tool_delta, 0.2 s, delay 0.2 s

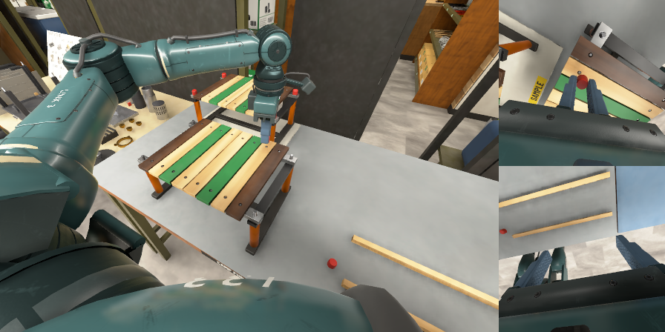R 477 255 -7, 0 100 0, 87 0 -49, 110. L 43 315 432, 0 100 0, -22 0 -98, 19. Base. Head 30 45. Camera 514, 0 70 71, 100 0 0

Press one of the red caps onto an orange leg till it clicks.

L562515502500500530481 B500500500
